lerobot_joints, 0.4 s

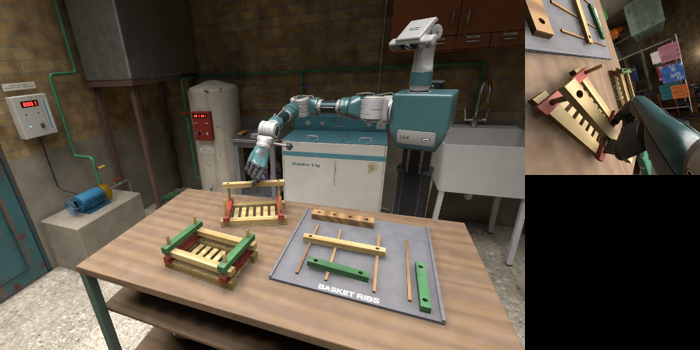R joints 95 88 -103 100 85 -38 -34, 537 -454 982, 29 -34 -90, 78 62 2, 8, tips 15 29 124, 15 61 125, 7 43 65, -9 40 59, -20 38 54. Torso joints 707. Base. Camera 1298 237 1427, -71 -60 -38, -62 78 -6
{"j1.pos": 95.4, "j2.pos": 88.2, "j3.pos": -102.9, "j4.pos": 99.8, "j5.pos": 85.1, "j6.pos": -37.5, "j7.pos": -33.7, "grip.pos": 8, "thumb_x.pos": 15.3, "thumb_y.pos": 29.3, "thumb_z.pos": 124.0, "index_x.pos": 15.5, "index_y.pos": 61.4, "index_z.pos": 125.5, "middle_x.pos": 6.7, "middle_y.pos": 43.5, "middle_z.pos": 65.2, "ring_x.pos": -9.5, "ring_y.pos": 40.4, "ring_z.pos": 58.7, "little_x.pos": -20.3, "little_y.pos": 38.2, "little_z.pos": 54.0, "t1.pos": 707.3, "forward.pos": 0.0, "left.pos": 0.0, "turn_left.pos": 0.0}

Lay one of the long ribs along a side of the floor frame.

{"j1.pos": 94.9, "j2.pos": 88.1, "j3.pos": -103.2, "j4.pos": 99.8, "j5.pos": 84.8, "j6.pos": -36.7, "j7.pos": -33.6, "grip.pos": 0, "thumb_x.pos": 15.8, "thumb_y.pos": 39.5, "thumb_z.pos": 121.0, "index_x.pos": 16.9, "index_y.pos": 51.3, "index_z.pos": 122.5, "middle_x.pos": 6.6, "middle_y.pos": 43.4, "middle_z.pos": 65.0, "ring_x.pos": -9.6, "ring_y.pos": 40.7, "ring_z.pos": 58.2, "little_x.pos": -19.6, "little_y.pos": 38.1, "little_z.pos": 54.2, "t1.pos": 707.3, "forward.pos": 0.0, "left.pos": 0.0, "turn_left.pos": 0.0}
